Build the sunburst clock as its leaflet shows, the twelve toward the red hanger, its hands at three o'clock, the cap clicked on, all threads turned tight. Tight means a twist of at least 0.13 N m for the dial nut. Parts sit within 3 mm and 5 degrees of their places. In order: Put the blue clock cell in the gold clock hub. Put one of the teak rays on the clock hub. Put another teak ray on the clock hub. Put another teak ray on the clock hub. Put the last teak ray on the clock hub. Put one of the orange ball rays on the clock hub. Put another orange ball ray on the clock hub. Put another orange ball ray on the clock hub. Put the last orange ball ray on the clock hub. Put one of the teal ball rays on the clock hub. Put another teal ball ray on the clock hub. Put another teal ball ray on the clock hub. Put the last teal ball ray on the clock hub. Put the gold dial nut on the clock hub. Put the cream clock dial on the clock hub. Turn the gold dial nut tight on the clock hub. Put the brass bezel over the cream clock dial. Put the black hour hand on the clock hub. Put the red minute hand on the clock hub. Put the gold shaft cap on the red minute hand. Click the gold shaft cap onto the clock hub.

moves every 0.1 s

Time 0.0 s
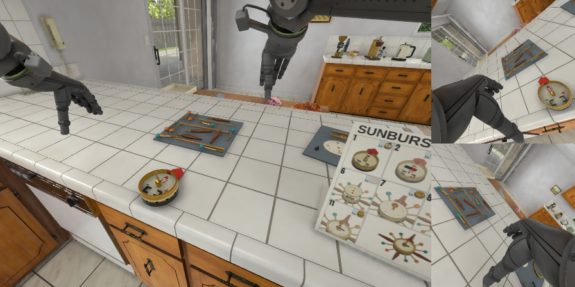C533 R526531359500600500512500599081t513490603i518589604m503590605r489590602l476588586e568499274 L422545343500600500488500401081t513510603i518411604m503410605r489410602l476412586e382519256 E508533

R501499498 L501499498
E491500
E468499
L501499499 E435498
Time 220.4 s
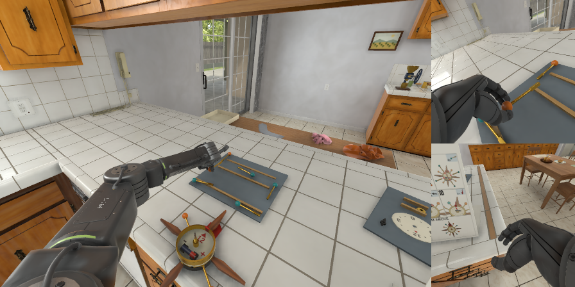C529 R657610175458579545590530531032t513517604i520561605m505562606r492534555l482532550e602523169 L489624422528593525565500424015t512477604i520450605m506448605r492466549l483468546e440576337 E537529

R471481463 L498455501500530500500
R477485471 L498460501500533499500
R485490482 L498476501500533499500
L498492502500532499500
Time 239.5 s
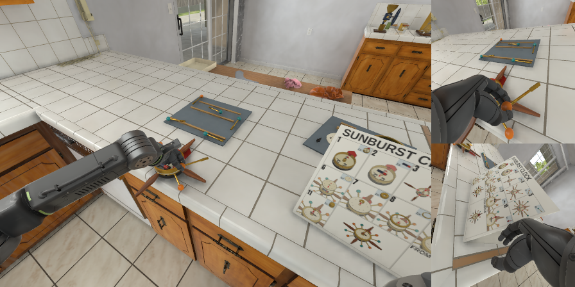C542 R657599255500600500474500597032t513517604i520561605m505562606r492534555l482532550e608510234 L471613351545589501526488404015t511477604i520451605m506448605r492466549l483468546e400579278 E486542

L574515535500510502500
L574515534500510502500
L574515534501510502500
L572516533501510502500e582490524
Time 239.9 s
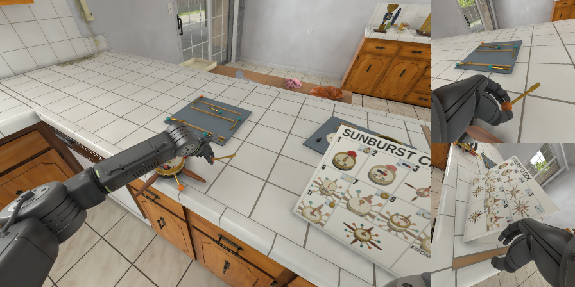C542 R657599255500600500474500597032t513517604i520561605m505562606r492534555l482532550e608510233 L495618363543590494514487402015t511477604i520451605m506448605r492466549l483468546e423580291 E486542

L560523527501508502500e574489516
L543528520502505501500e561495508
L524530511502503501500
L510529505
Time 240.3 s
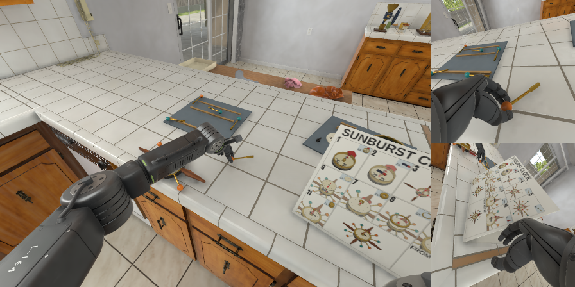C542 R656600255500600500474500597032t513517604i520561605m505562606r492534555l482532550e607510233 L511627371541591491507487401015t511477604i520451605m506448605r492466549l483468546e443578295 E486542

L503524501
L500519499
L499511499
hold
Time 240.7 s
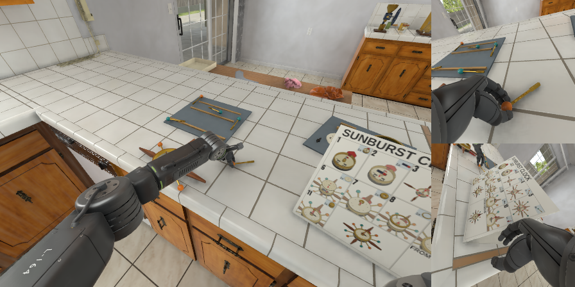C542 R656600255500600500474500597032t513517604i520561605m505562606r492534555l482532550e608510233 L512634372540591492506488401015t511477604i520451605m506448605r492466549l483468546e447581294 E486542

hold
hold
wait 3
Lt501493498i499503499m500503499
Lt501500500i500501500m500501500
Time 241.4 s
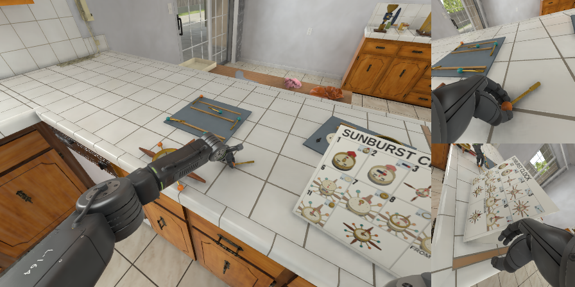C542 R656600255500600500474500597032t513517604i520561605m505562606r492534555l482532550e608510233 L512635372540591492506488401015t511477604i520450605m506448605r492466549l483468546e448581294 E486542

Lt500501500i500499500m500499500
Lt500501500i500498500m500498500
Lt500502500i500497500m500497500
Lt500502500i500497500m500497500
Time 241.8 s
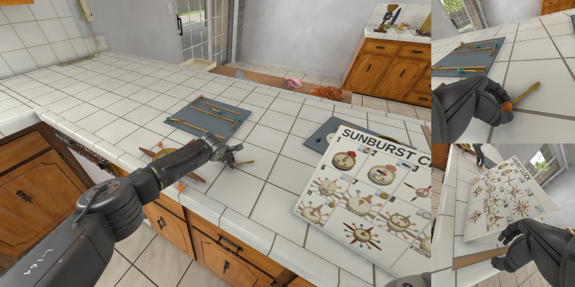C542 R656600255500600500474500597032t513517604i520561605m505562606r492534555l482532550e608510233 L512635372540591492506488401020t511479605i521448605m506446605r492466549l483468546e448581294 E486542

Lt500508500i500489500m500492500r500500502l500500501
Lt501506500m500492500r500502502l500500503
Lt501504500r500502503l500500502
Lt501500500r500501503
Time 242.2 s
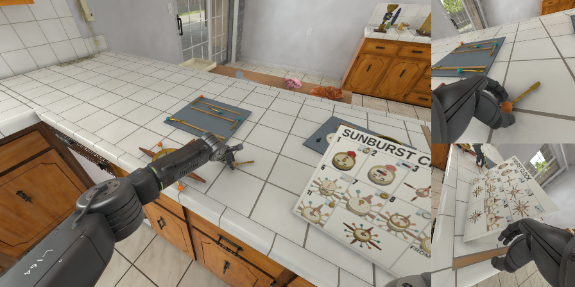C542 R656600255500600500474500597032t513517604i520561605m505562606r492534555l482532550e608510233 L512634372540591492506488401035t512485605i521438605m506438605r492467551l482468548e447581294 E486542

Lr500500502l500500501
Li499499500
Lr500500501
Lr500500501l500499501
hold
Lr500499501
L497494499l500500501
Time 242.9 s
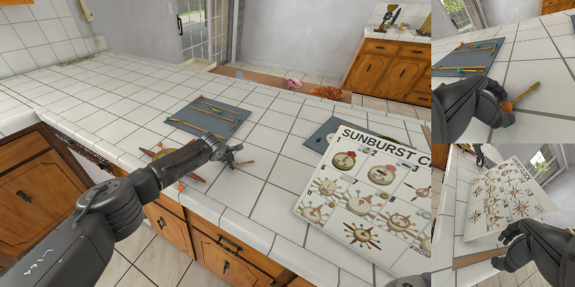C542 R656600255500600500474500597032t513517604i520561605m505562606r492534555l482532550e608510233 L512634372540591492506488401035t512484605i520437605m506437605r492467554l482467549e447581294 E486542

L493485500r500499501
L490477501
L488473501e485486505
L490477501e489485505
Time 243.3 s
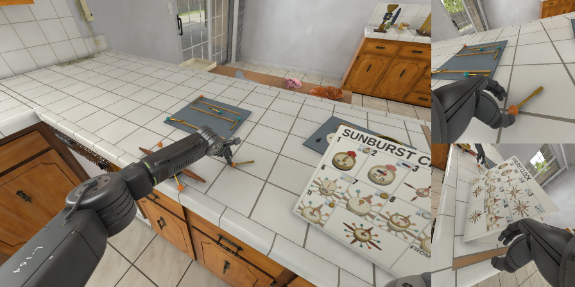C542 R656599255500600500474500597032t513517604i520561605m505562606r492534555l482532550e608510233 L509628372540591492507488401035t512484605i520437605m506437605r492466555l482468550e444579295 E486542

L493486500
hold
hold
hold
hold
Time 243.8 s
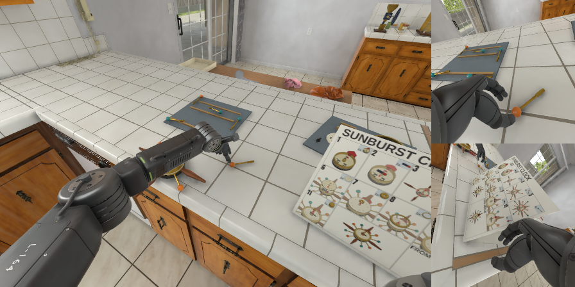C542 R656599255500600500474500597032t513517604i520561605m505562606r492534555l482532550e608510233 L508625372540591492506488401035t512484605i520437605m506437605r492466555l482468550e442576295 E486542

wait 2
L499485499502496500500
L498473500504492501500
L494470504506486502500
L490478508508483503500
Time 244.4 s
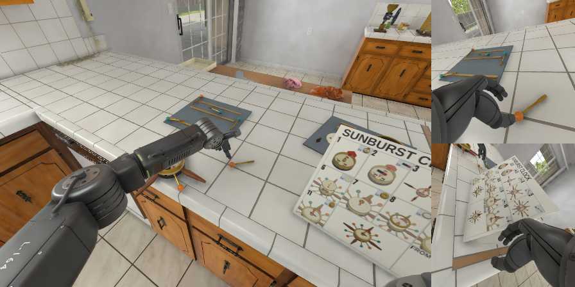C542 R656599255500600500474500597032t513517604i520561605m505562606r492534555l482532550e608510233 L507619373540592498514492401035t512484605i520437605m506437605r492466555l482468550e440573296 E486542

L491496508508484503500
L494513505506487502500
L497516502504492501500
hold
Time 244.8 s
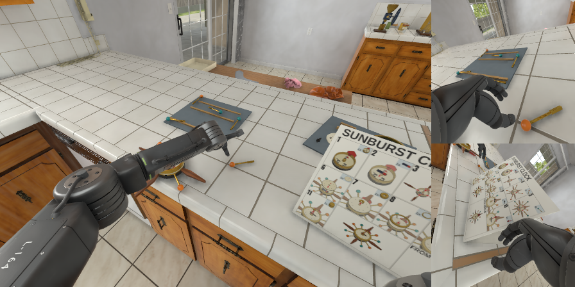C542 R657599255500600500474500597032t513517604i520561605m505562606r492534555l482532550e608510233 L505621376536593510529499404035t512484605i520437605m506437605r492466555l482468550e441574296 E486542

hold
hold
hold
hold
hold
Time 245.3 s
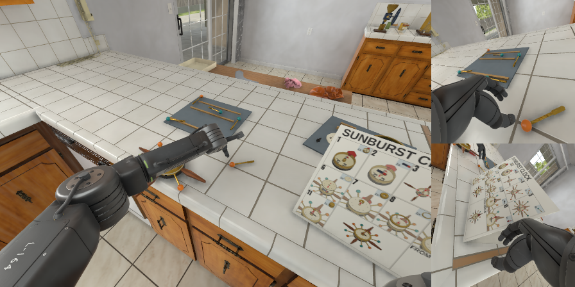C542 R656599255500600500474500597032t513517604i520561605m505562606r492534555l482532550e608510233 L505622376536593512531500405035t512484605i520437605m506437605r492466555l482468550e441575296 E486542

L503500496499500504500t500495500i500505500m500505500
L506500493498500508500
L511500490496500514500t500495500i500505500m500505500e527488503
L515500488495500518500t500495500i500506500m500505500e537486502
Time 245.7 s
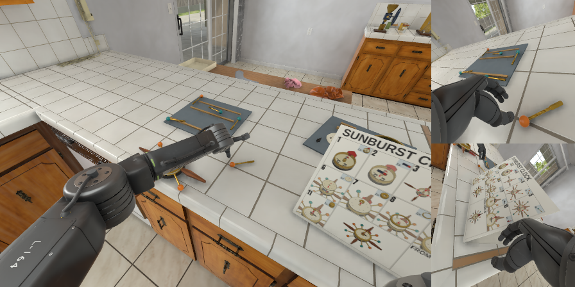C542 R657599255500600500474500597032t513517604i520561605m505562606r492534555l482532550e608510233 L507622375529595510531500405026t512480605i520441605m506441605r492466555l482468550e445573296 E486542

L517500486494500520500t500495500i500505500m500505500e544486500
L517501486494500520500i500506500m500505500
L513501488495500517500t500496500i500506500m500505500e543498494
L509503490496500513500t500495500i500506500m500505500e535505492
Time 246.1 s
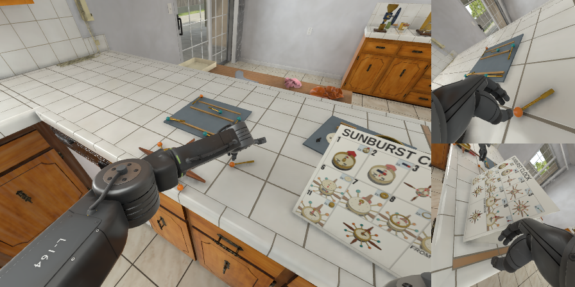C542 R656599255500600500474500597032t513517604i520561605m505562606r492534555l482532550e607510233 L512623371506600502530500405014t513475605i520449606m506448605r492466555l482468550e458570296 E486542

L504504493497500508500t500495500i500506500m500505500
L501504495t500495500i500506500m500506500
L500503497500500502500t500495500i500506500m500506500
Lt500495500i500505500m500506500
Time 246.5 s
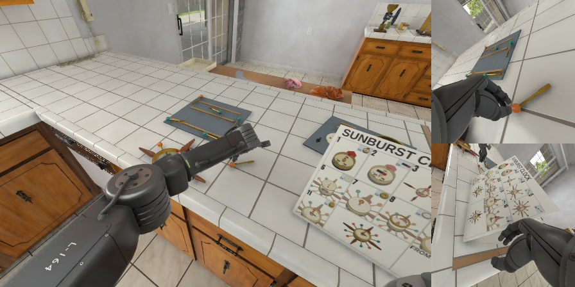C542 R656599255500600500474500597032t513517604i520561605m505562606r492534555l482532550e607510233 L512624369501600500530500405001t513469605i520455606m506455606r492466555l482468550e463572294 E486542

Lt500495500
L499499498t500498499i500503499m499502499
Lt500493497i499504498m499504498l500500499
Lt501488496i498506498m499507497r500500498l501500498
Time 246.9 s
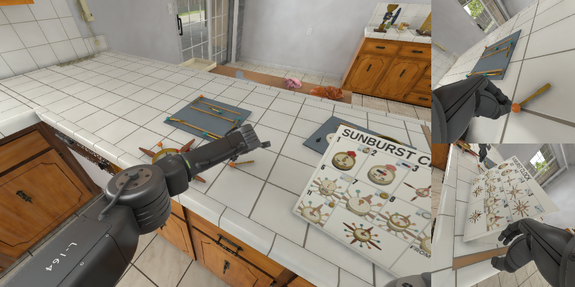C542 R656600255500600500474500597032t513517604i520561605m505562606r492534555l482532550e607510233 L512625369501600500530500405000t512466604i519460605m505458605r492466555l482468550e463572294 E486542

Lt501487495i499505498
L499500498t501495499i500501500m500502500r500500497l501499498
L499502498m500501499l501500498
L499503498r500500498l500500498
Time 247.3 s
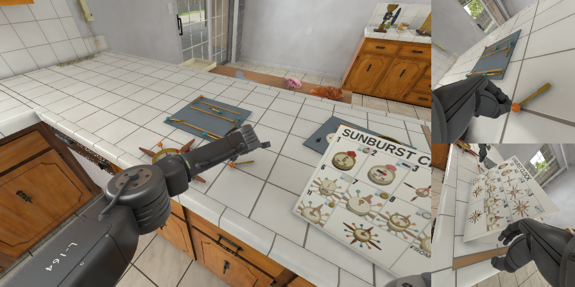C542 R656600255500600500474500597032t513517604i520561605m505562606r492534555l482532550e607510233 L512625369501600500530500405000t512465604i520459605m505459605r492466552l483467547e463572294 E486542

Li499502499r500499498l500499499
L499501498
hold
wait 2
L498499500
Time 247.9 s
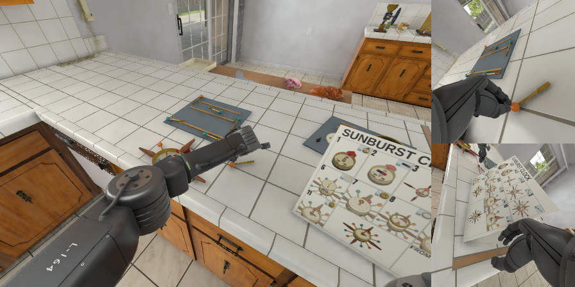C542 R656600255500600500474500597032t513517604i520561605m505562606r492534555l482532550e607510233 L512626369501600500530500405000t512465604i520458605m505458605r492465551l482466546e463572294 E486542

hold
L498499500
hold
hold
hold
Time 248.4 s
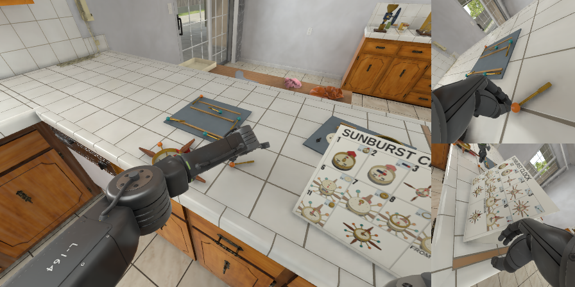C542 R656600255500600500474500597032t513517604i520561605m505562606r492534555l482532550e607510233 L512626370501600500530500405000t512465604i520458605m505458605r492465551l482466546e463572294 E486542

L499489499
L500479499500499501500
L500472499e501483503
L500472498e501481504
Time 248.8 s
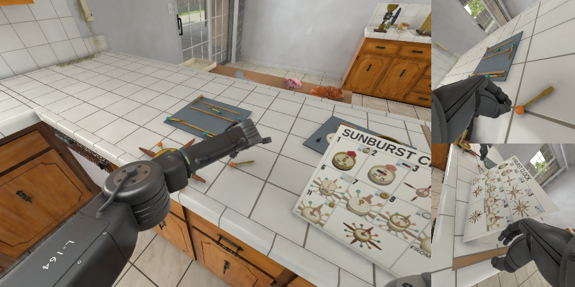C542 R656599255500600500474500597032t513517604i520561605m505562606r492534555l482532550e607510233 L512620370500600501531500405000t512465604i520458605m505458605r492465551l482466546e463570295 E486542

L499479498e500482504
Le501490502
hold
hold
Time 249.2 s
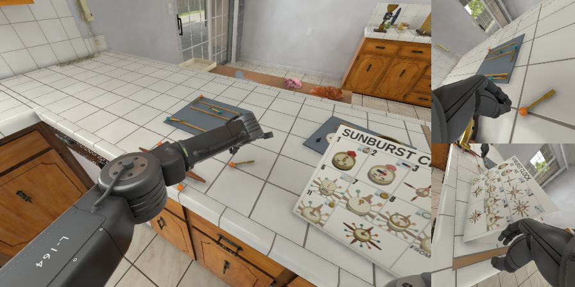C542 R656599255500600500474500597032t513517604i520561605m505562606r492534555l482532550e607510233 L512616370500600500531500405000t512465604i520458605m505458605r492465551l482466546e462566296 E486542

hold
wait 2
L494502504501502494500t501498499i500501500m500500499
L489506510503503488500t500507500i501491501m500491500r500500502l500500501
L482511517505505480500t500516500i501485501m501482501r500502503l500501503
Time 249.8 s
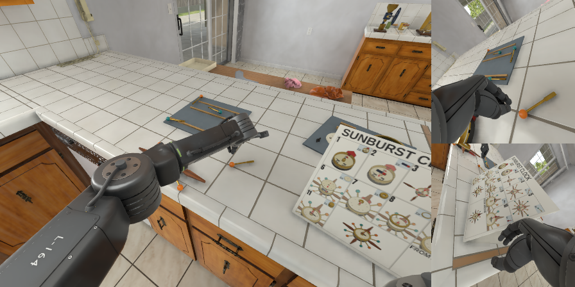C542 R656600255500600500474500597032t513517604i520561605m505562606r492534555l482532550e607510233 L510617372507600502529500404000t513467604i520455606m505454605r492465552l482466547e459567296 E486542

L478514520507506475500t500519501i500481500m500483501r500502503
L478513519507506475500t500515500m500486500r500501503
L482510515506505479500l500500501
L488506509504504486500i500496499l500500501
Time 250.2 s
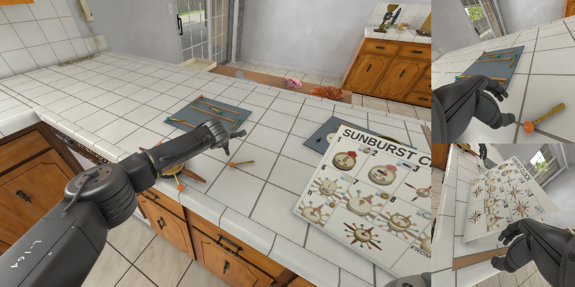C542 R657599255500600500474500597032t513517604i520561605m505562606r492534555l482532550e608510233 L506621378532594508523500403034t513484604i520438606m505438605r492467555l482467549e446573296 E486542

Lt500501500
hold
hold
hold
hold
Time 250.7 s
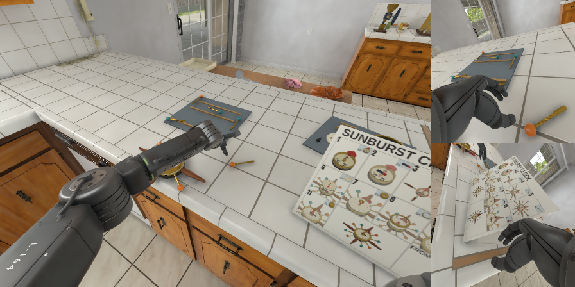C542 R656599255500600500474500597032t513517604i520561605m505562606r492534555l482532550e608510233 L504622379536593508522500402035t513485605i520437605m505437605r492467555l482467550e443575296 E486542

hold
L503499495499500504500t500494500i500505500m500505500
L507500491498500508500
L513500486497500514500i500505500
L516500483496500518500t500495500i499505500m500505500
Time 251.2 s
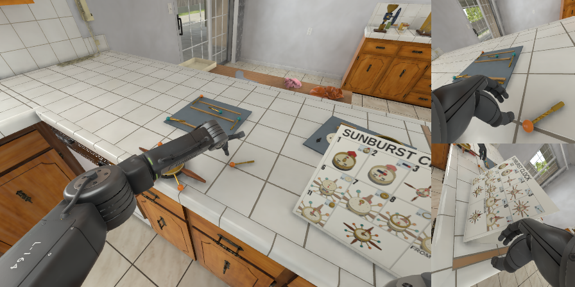C542 R657599255500600500474500597032t513517604i520561605m505562606r492534555l482532550e608510233 L506622377529595506522500402025t513480605i520442605m505441605r492467555l482467550e446574296 E486542

L518500481496500521500t500496500i500505500m500505500
L517501480496500521500t500496500i500505500
L514502483496500518500t500496500i500505500m500505500
L511504486497500514500t500496500i500505500m500505500
